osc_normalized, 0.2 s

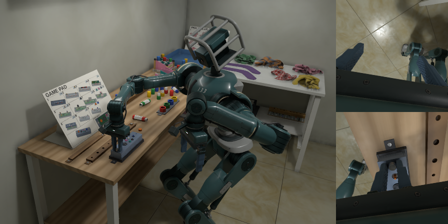R 520 30 61, 0 0 -100, 70 -71 0, 19. L 352 432 237, 0 0 -100, 0 -100 0, 110. Base. Camera 775 1193 838, -35 -82 -44, -93 37 5

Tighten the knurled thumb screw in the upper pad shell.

[0.000, 0.000, 0.000, -0.001, -0.002, 0.674, 0.65, 0.000, 0.000, 0.000, 0.000, 0.000, 0.000, -1.00, 0.000, 0.000, 0.000]
